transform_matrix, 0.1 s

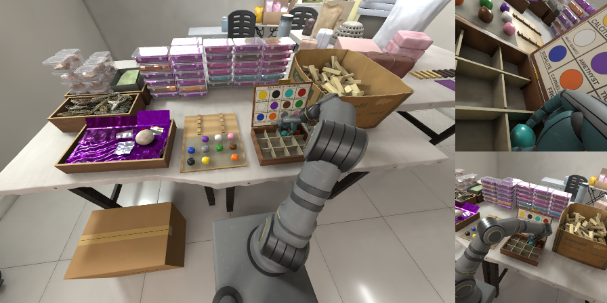R 484 -185 27, 0 0 -100, 71 70 0, 17, tips 13 19 104, 13 59 105, 5 38 53. Base. Camera 15 148 525, 62 -9 -78, -14 -99 0
matrix: -0.704 0.711 -0.004 0.484 0.711 0.704 0.001 -0.185 0.003 -0.002 -1.000 0.027; gripper: 0.017; thumb: 0.013 0.019 0.104; index: 0.013 0.059 0.105; middle: 0.005 0.038 0.053
base: 0.000 0.000 0.000

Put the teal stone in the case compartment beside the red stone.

matrix: -0.703 0.711 -0.004 0.484 0.711 0.703 0.000 -0.185 0.003 -0.003 -1.000 0.027; gripper: 0.018; index: 0.013 0.060 0.105
